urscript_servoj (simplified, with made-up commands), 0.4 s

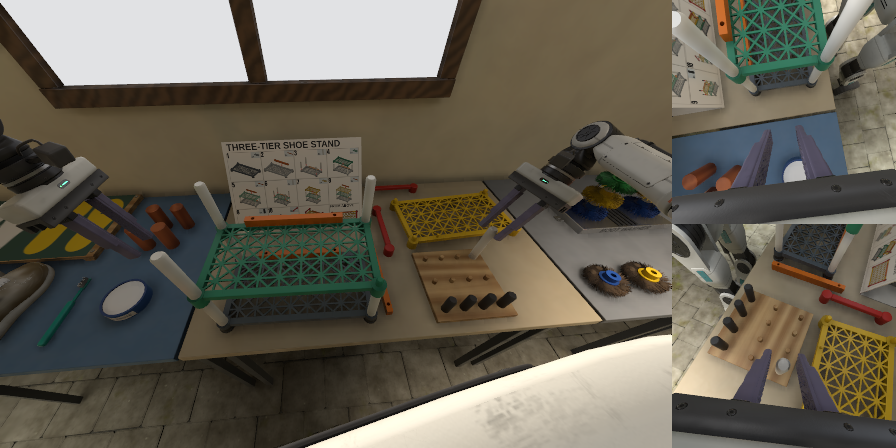R joints 57 70 -54 52 106 -100 -114, 421 -521 142, -4 50 -87, 100 8 0, 40. L joints 71 46 -53 74 86 -105 -76, 529 303 219, -5 -26 -96, -98 20 0, 38. Torso joints 397. Base. Head -15 47. Camera 147 -20 586, 66 -18 -73, -26 -97 0
right: servoj([0.9944, 1.2180, -0.9375, 0.9135, 1.8470, -1.7448, -1.9813])
right: rq_move(174)
left: servoj([1.2465, 0.8038, -0.9227, 1.2961, 1.5014, -1.8394, -1.3273])
left: rq_move(180)
set_torso([0.397])
set_base([0.000, 0.000, 0.0000])
set_head([-0.2601, 0.8202])

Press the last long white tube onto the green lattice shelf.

right: servoj([0.9626, 1.1928, -0.9802, 0.8722, 1.8669, -1.6838, -2.0282])
left: servoj([1.2471, 0.8038, -0.9227, 1.2958, 1.5014, -1.8402, -1.3273])
set_base([0.000, 0.000, -0.0003])
